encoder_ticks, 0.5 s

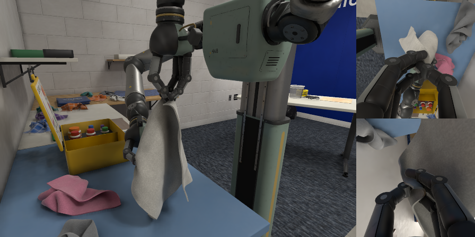R joints 64 30 -106 99 7 -1 -28, 517 140 163, 27 91 -30, -96 28 0, 0, tips 0 -8 145, 23 -9 142, 0 8 149, -23 -8 143. L joints 130 36 -118 120 -72 26 -9, 456 173 338, 0 1 -100, 100 1 0, 0, tips 0 10 145, 23 11 141, 0 -6 148, -23 9 142. Torso joints 771. Base. Camera 676 580 412, -49 -83 -28, -86 51 1
2780,2395,842,3175,2128,2038,1733,0,0,-8,145,23,-9,142,0,8,149,-23,-8,143,3528,2455,711,3414,1224,2342,1943,0,0,10,145,23,11,141,0,-6,148,-23,9,142,771,0,0,2048

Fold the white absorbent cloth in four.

2780,2395,842,3175,2128,2038,1733,0,0,12,133,23,-10,141,0,-10,141,-23,-10,141,3528,2455,711,3414,1224,2342,1943,0,0,-10,133,23,10,141,0,12,141,-23,10,142,771,0,0,2048
